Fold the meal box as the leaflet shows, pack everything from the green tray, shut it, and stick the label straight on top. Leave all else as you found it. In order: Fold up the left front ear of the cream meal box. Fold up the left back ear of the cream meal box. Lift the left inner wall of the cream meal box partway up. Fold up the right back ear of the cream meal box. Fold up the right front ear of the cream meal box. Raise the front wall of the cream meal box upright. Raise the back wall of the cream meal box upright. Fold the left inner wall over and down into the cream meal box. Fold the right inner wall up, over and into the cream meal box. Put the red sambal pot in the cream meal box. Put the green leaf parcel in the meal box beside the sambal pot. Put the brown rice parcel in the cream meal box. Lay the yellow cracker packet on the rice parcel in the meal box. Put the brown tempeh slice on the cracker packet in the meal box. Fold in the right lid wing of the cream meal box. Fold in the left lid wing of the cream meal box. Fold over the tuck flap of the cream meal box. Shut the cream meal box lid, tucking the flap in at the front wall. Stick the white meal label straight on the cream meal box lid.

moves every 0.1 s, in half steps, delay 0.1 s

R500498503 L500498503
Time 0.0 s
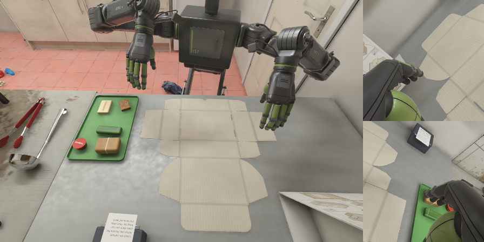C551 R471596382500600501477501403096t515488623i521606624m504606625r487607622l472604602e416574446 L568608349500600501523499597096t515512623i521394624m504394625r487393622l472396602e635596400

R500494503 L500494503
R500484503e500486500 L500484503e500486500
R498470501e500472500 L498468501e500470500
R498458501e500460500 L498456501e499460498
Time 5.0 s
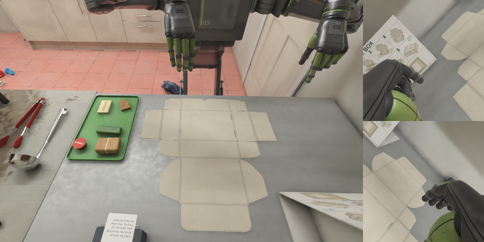C551 R503574372499600501527501404083t515498624i521596626m504596625r488596622l472597606e429549424 L596581371498600499527502596054t515501624i515409626m506456575r490460566l479461560e660566435

R519584495499444498500t500515501i500492501m500498500r500499500 L449554549495556504500t500492491i500505492
R519584495500444500500t500505500i500499500m500498500e492546503 L450554546495556504500t500497494i500503492
R519586495500444500500t500513500i500494500m500495500e499540498 L450558546495554504500t500497493i500502494
R518584494497446500500t500493499i500501499m500499500 L453566544495552504500t500494499i500506499m500500499l500500499e504528515
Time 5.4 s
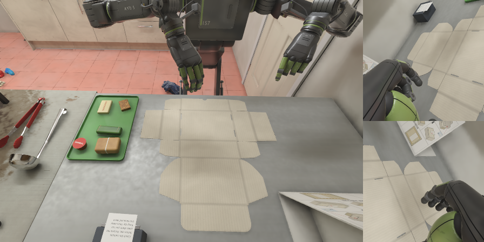C551 R508595371499600501569501427070t515507625i521592626m504593625r488594622l472594607e426562425 L583595382494600496567506574039t516490616i515417616m506456575r490460566l479461560e662574441

R516584495497444500500m500501500 L458578537495550504500t500498496i500501497m500500499l501500500e504528515
R516582495500444500500m500502500 L467586530495542504500m501500500
R518586494500444500500 L474592525498536504500m500500501
R521584494497444500500t500499500 L476594521497534502500t499501499
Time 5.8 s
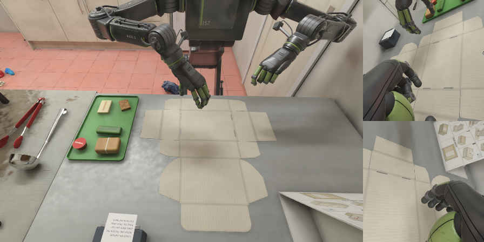C551 R512614369500600501592501461076t515501624i521592625m504593625r488594622l472594607e430572421 L575613389490599496588510547034t516487611i515419612m507456574r490460566l479461560e662581443

R518578497498448501500 L477588520497530502500
R509546498498468501500 L487554513498518501500
hold
R500496503499498498500 L500498503
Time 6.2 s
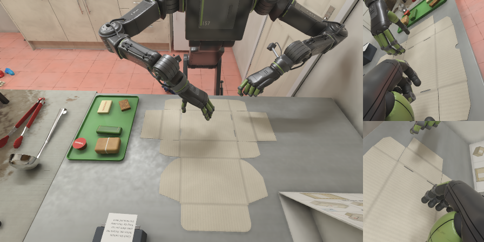C551 R515627368500600500600500490077t515501624i521592625m504593625r488594622l472594607e435578418 L571628392488599496595512530035t515488611i515418612m506456575r490460566l479461560e661587444

hold
R498498501
hold
hold
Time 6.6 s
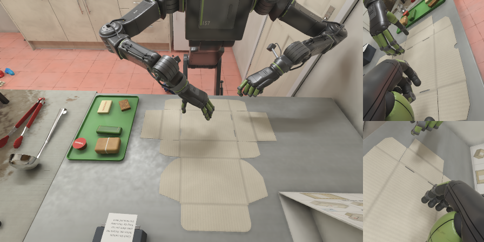C551 R515627368500600500600500491077t515501624i521592625m504593625r488594622l472594607e435579418 L571628392488599496595512530035t515488611i515418612m506456575r490460566l479461560e661587444

hold
R498496504 L498496504
hold
hold
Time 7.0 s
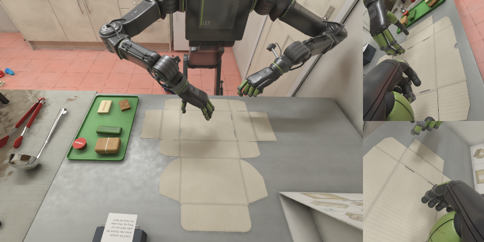C551 R515627368500600500600500491077t515501624i521592625m504593625r488594622l472594607e435578419 L571627392488599496595512530035t515488611i515418612m506456575r490460566l479461560e661587444

hold
R493522500 L498510501
R488546501500502503500 L498522501
R490552503 L497526502
R496540501 L496524501
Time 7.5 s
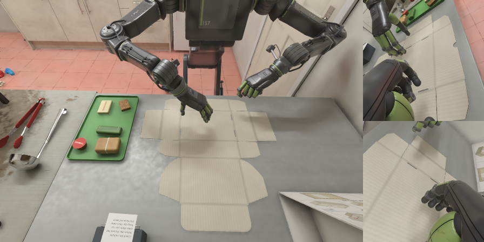C551 R514633368499600500599501490077t515501624i521592625m504593625r488594622l472594607e435582420 L571631392488599497594512530035t515488611i515418612m506456575r490460566l479461560e660588444

R500536503 L497526502
R500534503 L497526502
R500520503 L497526502
L497524502
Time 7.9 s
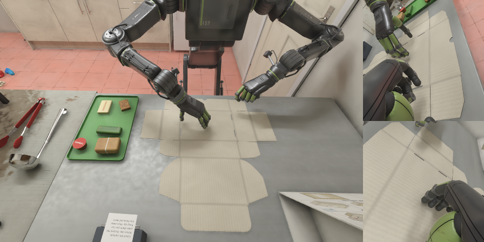C551 R514641368499600500599501490077t515501624i521592625m504593625r488594622l472594607e436585420 L570637392488599496595512530035t515488611i515418612m506456575r490460566l479461560e659591444

L497514502
R498498501
hold
hold
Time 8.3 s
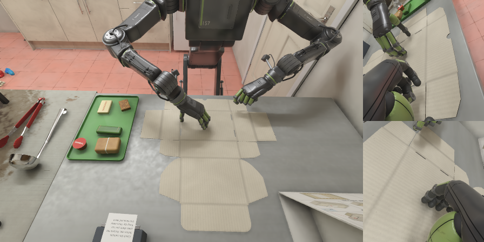C551 R514641368499600500599501490077t515501624i521592625m504593625r488594622l472594607e436585420 L570640393488599496595512530035t515488611i515418612m506456575r490460566l479461560e659591444

hold
R500504503
R500510503
R500512500
R498512501
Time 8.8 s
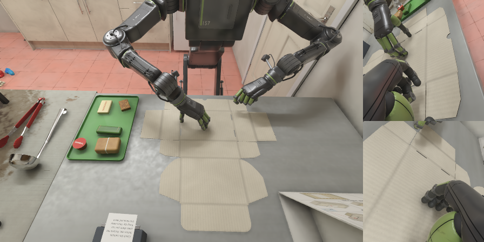C551 R514643368500600500599500490077t515501624i521592625m504592625r488594622l472594607e436586420 L570640393488599496595512530035t515488611i515418612m506456575r490460566l479461560e659591444

R498518501
R497522502i500501500
R497524502m499502501
R497526502
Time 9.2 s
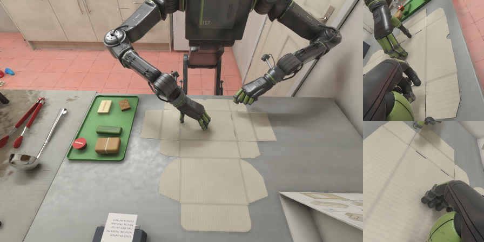C551 R514643368501600499599499490076t515500624i521592625m505591625r488594622l472594607e436586420 L570639393488599496595512530035t515488611i515418612m506456575r490460566l479461560e659591444

Rm499503501
Ri500502500m498504501
Rt500502500
Rt500502501i500503501m498505502
R494528502i500503500
R495530504t500503501 L500502497
L500506497
